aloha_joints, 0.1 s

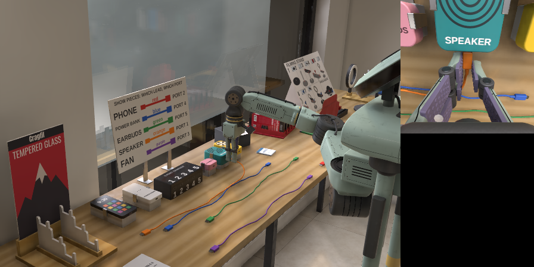R joints 61 102 -80 78 100 -103 17, 767 -207 56, 0 0 -100, 5 -100 0, 12. Torso joints 567. Base. Camera -202 1342 830, 55 -76 -35, -80 -59 1
[1.067, 1.783, -1.390, 1.366, 1.746, -1.789, 0.288, 0.10, 0.567, 0.000, 0.000, 0.000]

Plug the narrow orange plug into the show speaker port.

[1.045, 1.782, -1.394, 1.335, 1.735, -1.786, 0.277, 0.00, 0.567, 0.000, 0.000, 0.000]
